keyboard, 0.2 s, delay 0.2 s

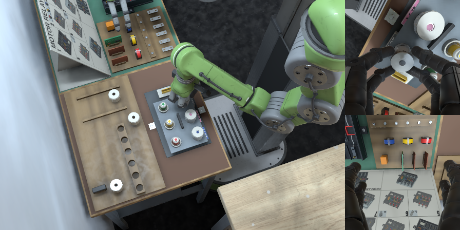R -178 1053 805, 0 100 0, 33 0 -94, 126, tips 18 -74 147, 18 74 147, -18 74 147, -18 -74 147. L 49 1188 545, 0 100 0, -59 0 -80, 25, tips 19 21 146, 18 -20 145, -18 -20 146, -18 19 145. Base. Camera 1261, 1 93 37, 100 -1 0

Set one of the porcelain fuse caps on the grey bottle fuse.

L> r1 q24 z2 thumb -1 0 0 index 0 -1 0 middle 0 -1 0
